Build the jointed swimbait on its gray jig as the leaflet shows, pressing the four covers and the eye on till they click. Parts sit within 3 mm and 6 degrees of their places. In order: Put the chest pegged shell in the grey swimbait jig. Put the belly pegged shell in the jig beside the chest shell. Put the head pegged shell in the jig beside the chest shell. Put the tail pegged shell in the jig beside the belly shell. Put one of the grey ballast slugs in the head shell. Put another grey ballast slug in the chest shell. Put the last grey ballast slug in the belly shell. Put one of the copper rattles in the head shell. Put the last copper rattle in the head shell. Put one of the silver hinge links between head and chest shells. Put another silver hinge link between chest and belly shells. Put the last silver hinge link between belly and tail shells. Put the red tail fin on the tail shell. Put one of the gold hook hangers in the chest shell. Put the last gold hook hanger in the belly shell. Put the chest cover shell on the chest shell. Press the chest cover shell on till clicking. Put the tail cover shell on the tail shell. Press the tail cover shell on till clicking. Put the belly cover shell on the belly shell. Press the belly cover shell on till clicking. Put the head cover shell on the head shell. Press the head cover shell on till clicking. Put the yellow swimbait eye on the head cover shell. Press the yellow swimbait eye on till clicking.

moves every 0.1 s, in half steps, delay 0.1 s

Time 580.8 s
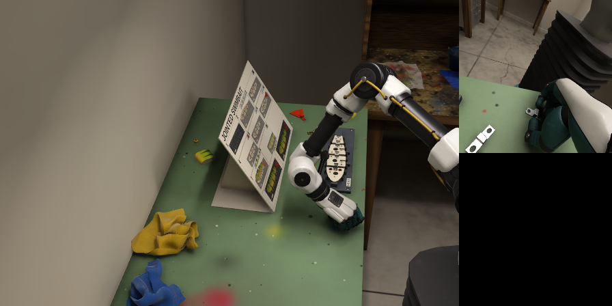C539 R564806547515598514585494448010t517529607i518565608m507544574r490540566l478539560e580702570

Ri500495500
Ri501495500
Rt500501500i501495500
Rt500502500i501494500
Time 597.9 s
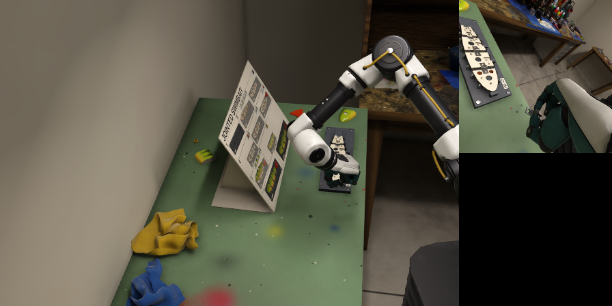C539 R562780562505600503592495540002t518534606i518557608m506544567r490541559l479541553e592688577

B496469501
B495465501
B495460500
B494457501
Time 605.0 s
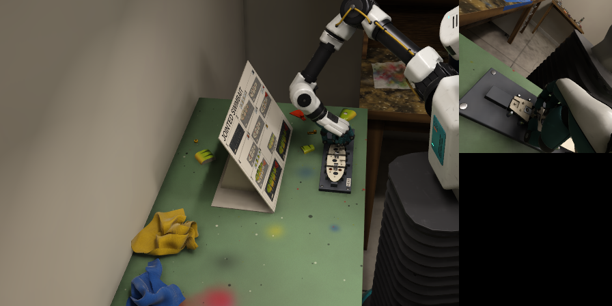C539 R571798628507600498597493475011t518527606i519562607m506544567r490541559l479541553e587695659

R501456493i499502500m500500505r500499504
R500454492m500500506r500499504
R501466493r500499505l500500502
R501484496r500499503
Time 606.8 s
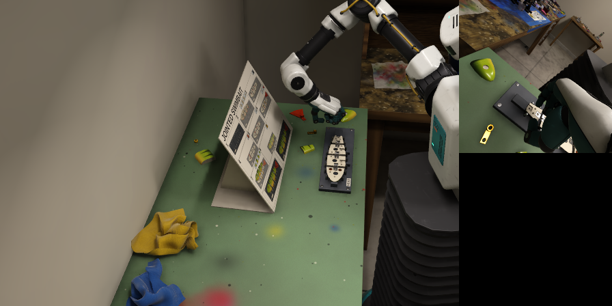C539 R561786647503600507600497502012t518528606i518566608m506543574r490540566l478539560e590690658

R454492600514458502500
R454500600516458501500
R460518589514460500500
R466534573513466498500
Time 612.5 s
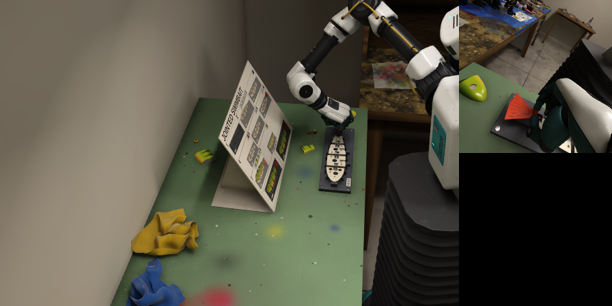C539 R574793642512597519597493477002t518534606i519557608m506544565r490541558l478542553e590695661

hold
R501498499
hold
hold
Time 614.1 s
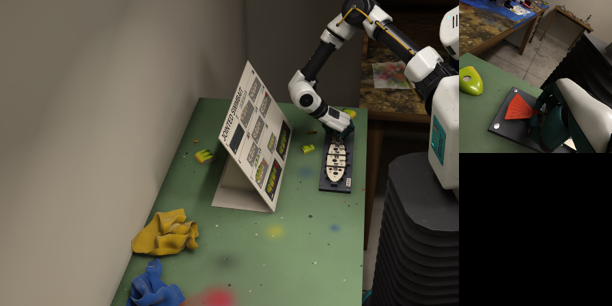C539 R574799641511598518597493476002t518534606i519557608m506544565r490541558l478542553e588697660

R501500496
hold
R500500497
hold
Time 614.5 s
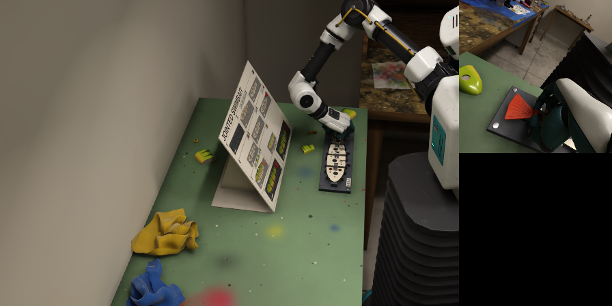C539 R574800641511598518597494476002t518534606i519557608m506544565r490541558l478542553e587697659

R501498499
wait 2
Rr500501499
Rt500501500i500498499
Rt500499500i500501500r500499500
Rt500497500i500503500r500499501
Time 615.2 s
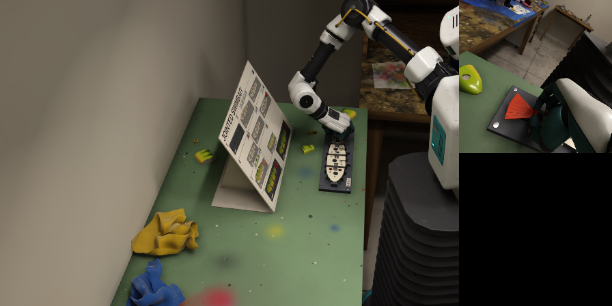C539 R574800641511598518597494476003t518534606i519557608m506544565r490542557l478542552e587697659

Rt500495501i500505500
Rt500494502i499507500m500499504r500500502l500499502
Rt500496500i499505500m500500506r500498503l500500503
Rt500500499m500500506r500499506l500498505
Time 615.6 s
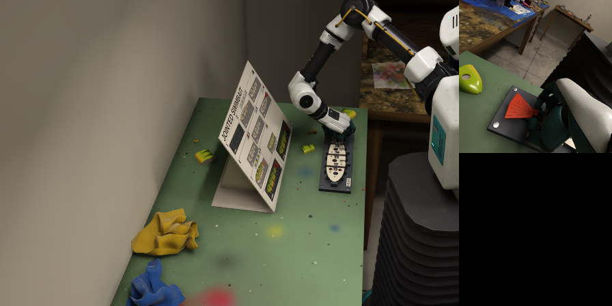C539 R574800641511598518597494476012t518528607i518564608m506544568r490541560l478541554e587697659

Rt500502499m500500505l500499503
R501492499m500499504l500500502
R501484499r500500502l501500502
R501474496r500500502
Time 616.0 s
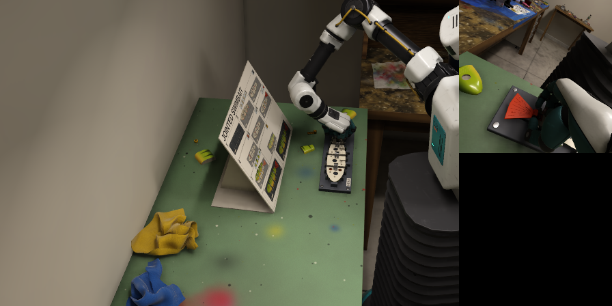C539 R574799641511598518597493476010t518529606i518565608m506543573r490540564l478540558e588696659

R500464492
R500456483l500499501
R498454479
R500468483
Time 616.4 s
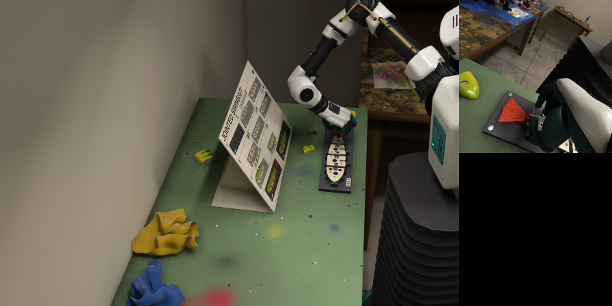C539 R573791638511598518597494476009t518530606i518565608m506543574r490540566l478539559e591693660

R500486492
hold
hold
R493486507500512503500t500498500i500501500
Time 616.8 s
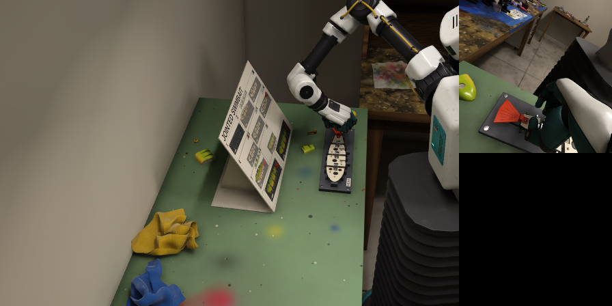C539 R573789638511598518597494476009t518530606i518565608m506543574r490540566l478539559e590692660

R485474516500524503500
R478468529499536501500
R474468539500544500500
R474474550499550501500
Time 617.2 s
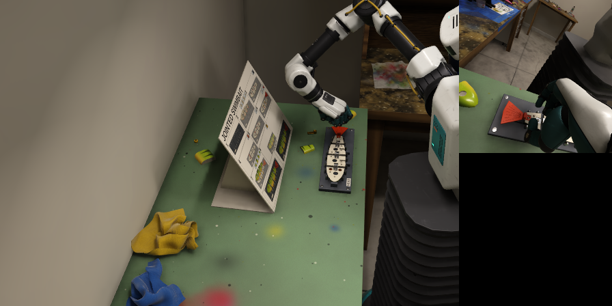C539 R568784643514598514588494454012t518528606i518566608m506543574r490540566l478539559e598696665

R479482554499550501500
R484490554499546501500
R487492548499542501500
R491490538499534501500
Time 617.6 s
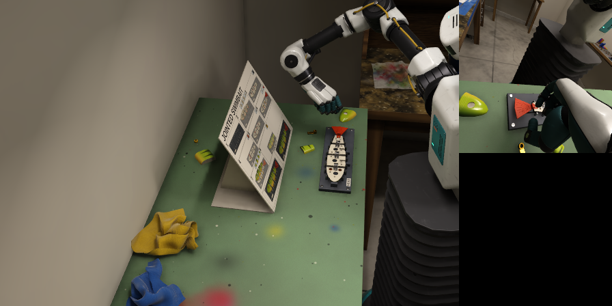C539 R564782655517598507568494427012t518528606i518566608m506543574r490540566l478539559e607705671

R495488528500524500500
R498490514501512501500
hold
hold
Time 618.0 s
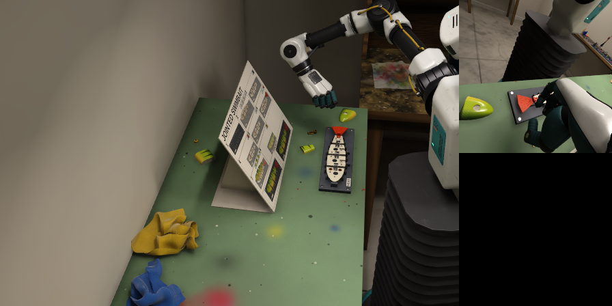C539 R563780659517599505559494419012t518528606i518566608m506543574r490540566l478539559e609709672

hold
R501498499500500500500
B499496503
B497490508
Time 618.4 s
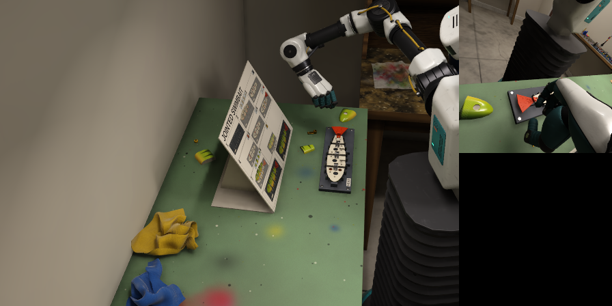C539 R563780659517598505559494420012t518528606i518566608m506543574r490540566l478539559e609708672

R504496501 B495483513
B493476518
B491469523
B490465527
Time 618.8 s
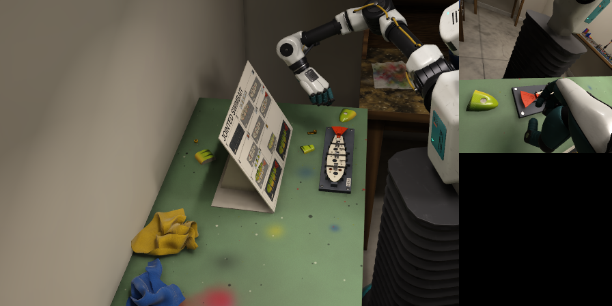C539 R560780665516598506563494423012t518528606i518566608m506543574r490540566l478539559e605709680

B490461530
B489459531
B489457532
B489459531
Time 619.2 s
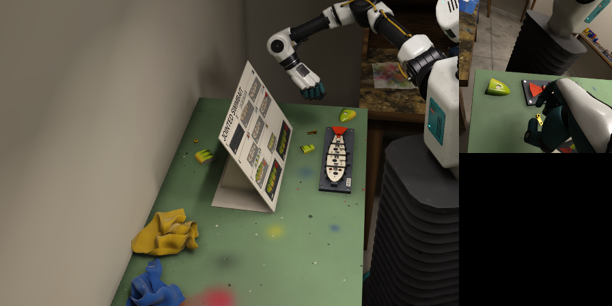C539 R552780674516598507570494429012t518528606i518566608m506543574r490540566l478539559e596709694

B490461530
B490464528
B491468525
B492474520
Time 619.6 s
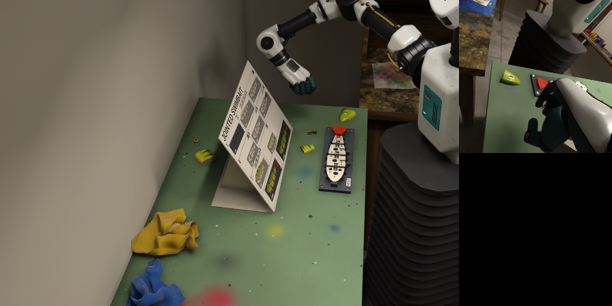C539 R545781682515598508576494435012t518528606i518566608m506543574r490540566l478539559e587709705

B494480515
B497487510
hold
hold
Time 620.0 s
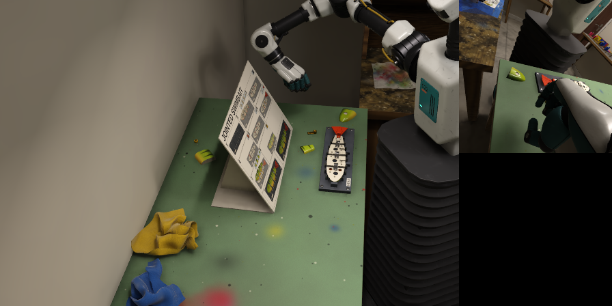C539 R542780685515598509578494437012t518528606i518566608m506543574r490540566l478539559e583709710

hold
hold
hold
R488500510501512501500
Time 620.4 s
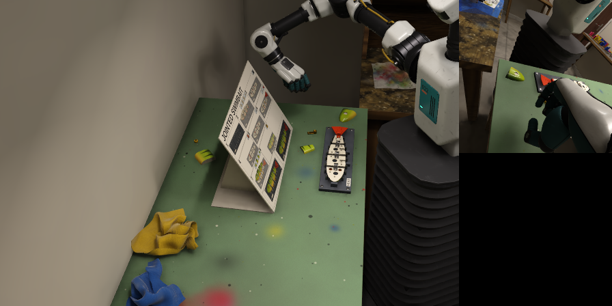C539 R542780685515598509578494437012t518528606i518566608m506543574r490540566l478539559e583709709

R472500515502526504500
R459502517503540506500
R452506518503546508500
R451508517503550508500
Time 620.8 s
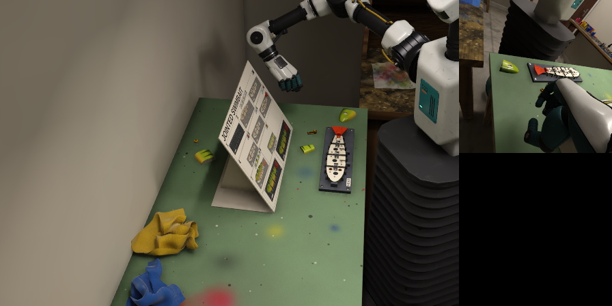C539 R534782688513599507559498420012t518528606i518566608m506543574r490540566l478539559e581708708

R451508514502550510500
R448506511502552510500
R445502508499552510500
R442498503499552510500
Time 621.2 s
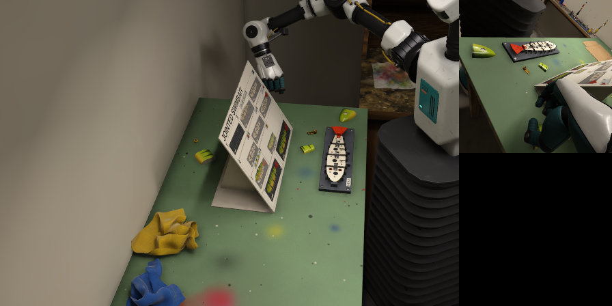C539 R522784691510600503526500403012t518528606i518566608m506543574r490540566l478539559e580709708

R439496500499550510500
R439496500499552510500
R441498501500554508500
R444502507500554508500
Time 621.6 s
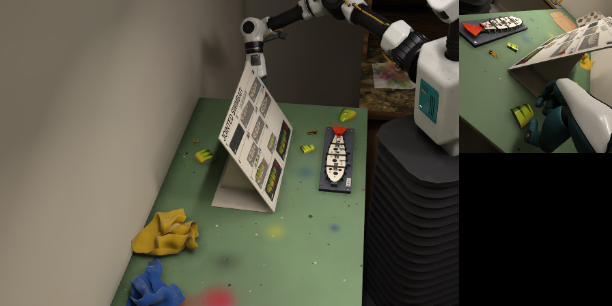C539 R508784692504600500487500401012t518528606i518566608m506543574r490540566l478539559e579710707

R446504510500554508500
R451508514497554509500
R452512515495554509500
R461526515494548506500
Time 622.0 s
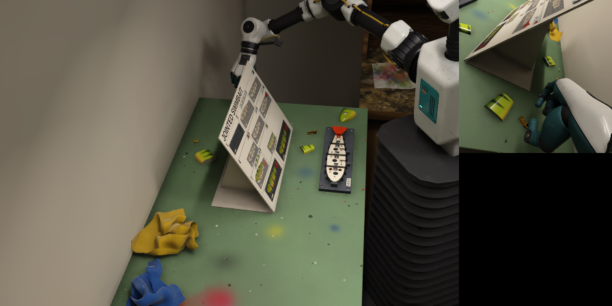C539 R496786695499600497451497413012t518528606i518566608m506543574r490540566l478539559e579711707

R471538516496540504500
R483540512497526503500
R496534507500512503500
R503518500501504501500
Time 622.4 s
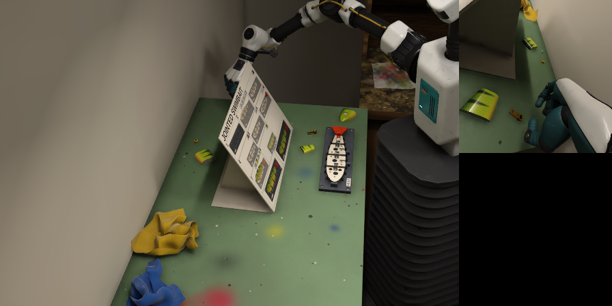C539 R491795698497600495434494425012t518528606i518566608m506543574r490540566l478539559e577713706

hold
R506496497
hold
hold
R507504496
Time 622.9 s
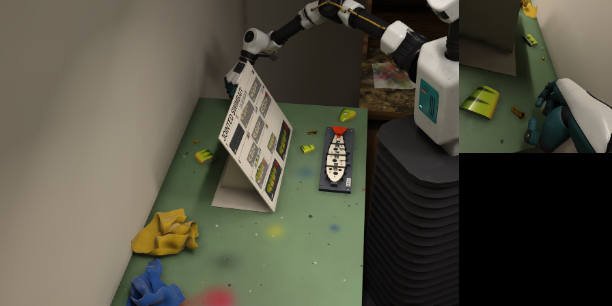C539 R491796698496600496433494426012t518528606i518566608m506543574r490540566l478539559e577713706

R510516493
R510524490499502501500
R508526491
R508526494
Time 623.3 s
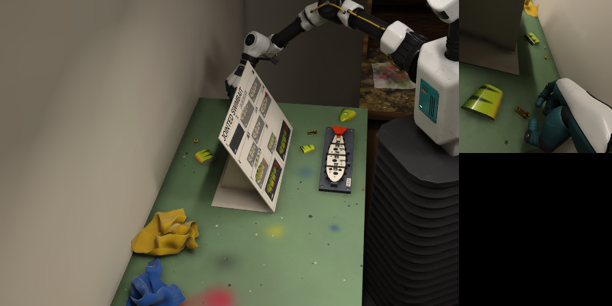C539 R492801696496600495433493426012t518528606i518566608m506543574r490540566l478539559e576714705

R507524496501500501500
R504518496
R503508497
R504502498
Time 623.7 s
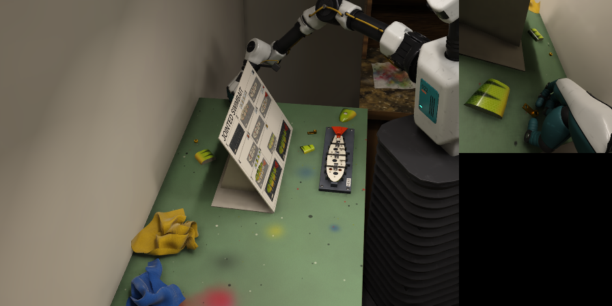C539 R493806696496600495433493426012t518528606i518566608m506543574r490540566l478539559e574715704

hold
hold
Rt500504501i501494500
hold
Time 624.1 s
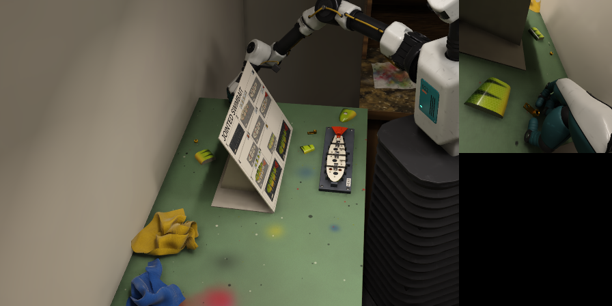C539 R493806696495600495433493426011t518528606i518565608m506543574r490540566l478539559e573715704

Rt500504501
Rt500503500i500494499
Ri500494499
Rt500502501i500495500
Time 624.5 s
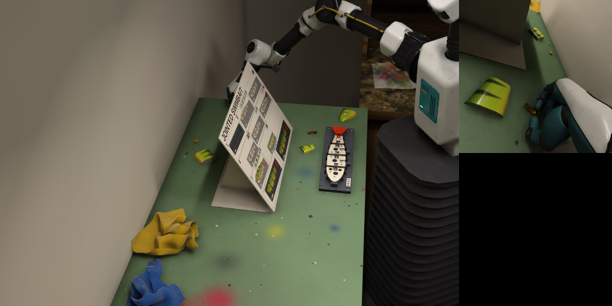C539 R493806696495600495433493426003t518532606i518557608m507543574r490540566l478539559e574715704

Rt500499501i500499500
Rt500501500i500499499m500500499r500501499l501500499
Rt500502499i500498498m500500497r500500497l501500497
Rt500503499i500496498
R504496498m500500497r500500497
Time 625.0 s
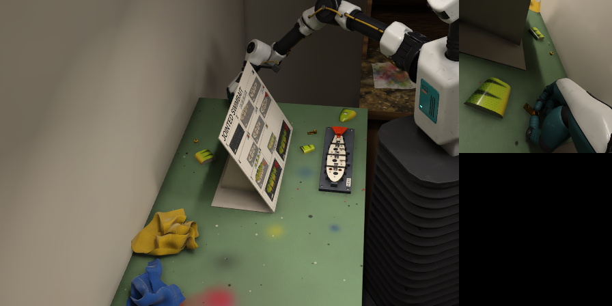C539 R493806696495600495433493426002t518533606i519556608m507543572r490540564l479539558e573715704

R504490498m500500497r500500497l500500498
R504482498m500500497l500501498
R504468498i501496498m500500497r500501498
R506456497
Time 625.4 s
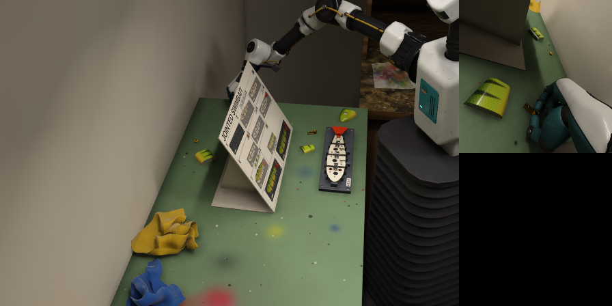C539 R493805696495600495433493426001t518534606i518556608m507543568r490540561l479540555e575715705

R506450497m500501498r500501498l500501499
R504454498
R504470498
R504486498
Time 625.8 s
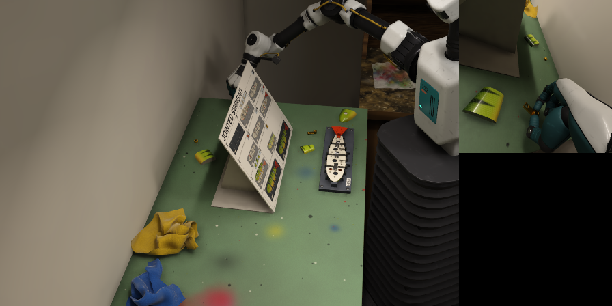C539 R493796696495600495433493426002t518534606i519556608m507544566r490541559l478541554e579714708

hold
hold
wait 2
R506492497
hold
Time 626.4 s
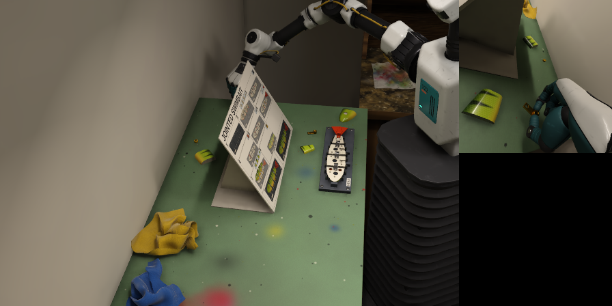C539 R493796696495600495433493426002t518534606i519556608m507544566r490541559l478541554e580714708

R506492497
hold
hold
R506474497500498500500
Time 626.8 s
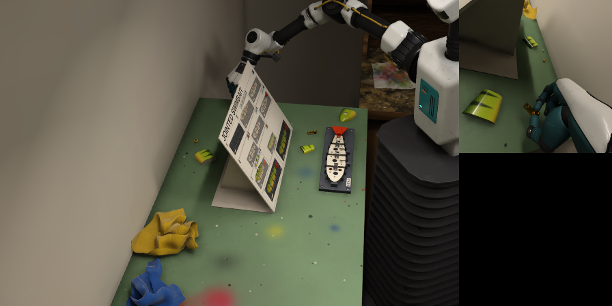C539 R493795696495600495433493426002t518534606i519556608m507544566r490541559l478541554e580714708

R507454496503492500500
R514446488510474498500
R522448482517456497500
R526454481520446497500
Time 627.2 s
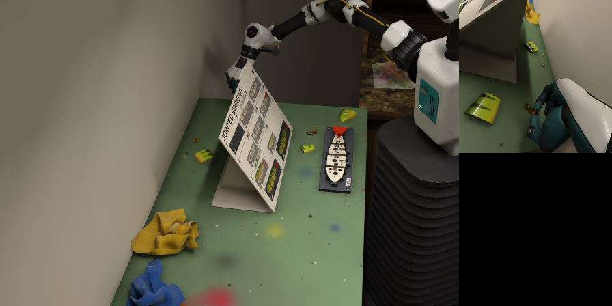C539 R494787695496600499443497418002t518534606i519556608m507544566r490541559l478541554e580711708

R529464484518442495500
R534468485517440494500
R534470485515442493500
R535470489513442493500
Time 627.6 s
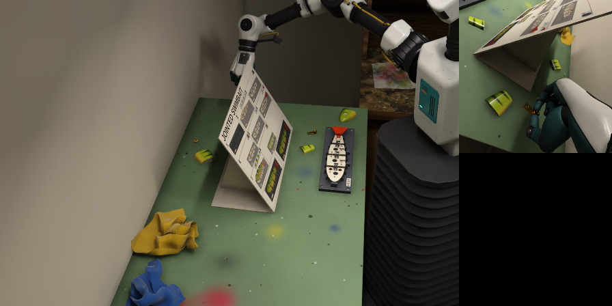C539 R500781692497599512481511402002t518534606i519556608m507544566r490541559l478541554e576705704

R537472493511442491500
R538474498508444491500
R540474502505444491500
R546476510504444493500
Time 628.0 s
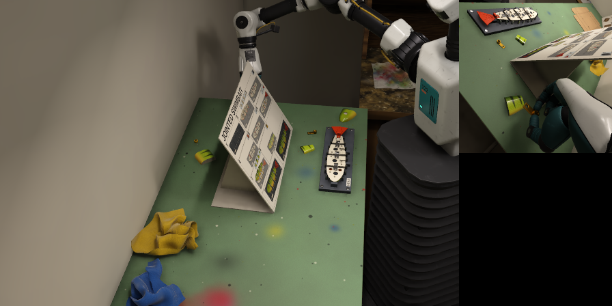C539 R507776692496598518524518405002t518534606i519556608m507544566r490541559l478541554e573700701

R550480517503446494500
R554486521498446496500
R554488521497444494500
R551486516497444494500
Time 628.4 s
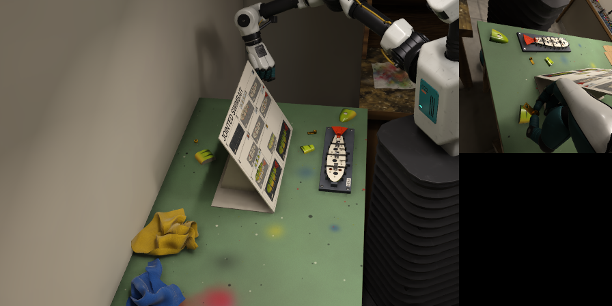C539 R517772695492598516560517422002t518534606i519556608m507544566r490541559l478541554e577700703

R547482509498448496500
R535480503500458494500
R525482499500468494500
R516488498500482497500
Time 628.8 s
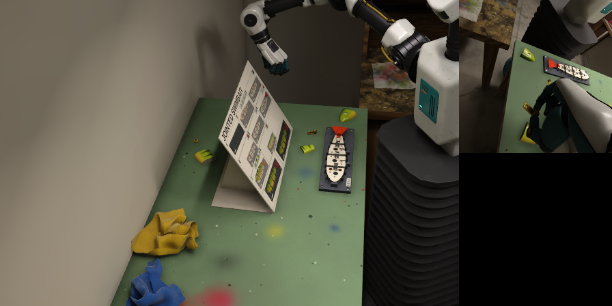C539 R525769697491599512584514447002t518534606i519556608m507544566r490541559l478541554e580700705

R507494498
hold
hold
hold
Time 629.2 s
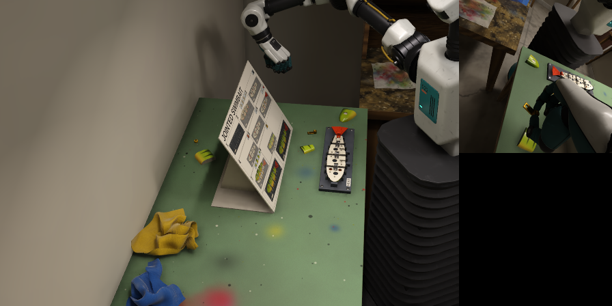C539 R526769697491599511587513452002t518534606i519556608m507544566r490541559l478541554e581700706

hold
R503498497
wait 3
B500503500
B498510500
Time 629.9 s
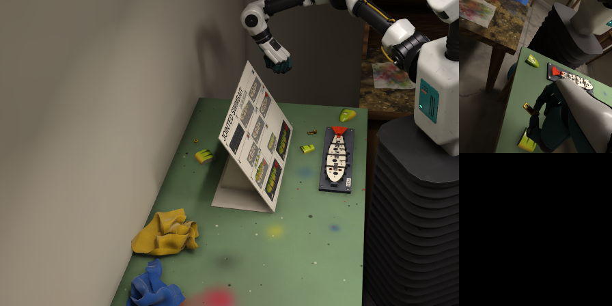C539 R525769697491599511587513452002t518534606i519556608m507544566r490541559l478541554e581700705

B496520500
B493531499
B491541499
B490549499
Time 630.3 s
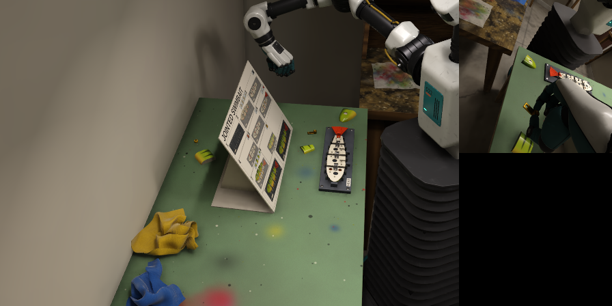C539 R530769689491599511586513452002t518534606i519556608m507544566r490541559l478541554e587699695

R504496498 B488556499
B487561499
B486565499
B487565499
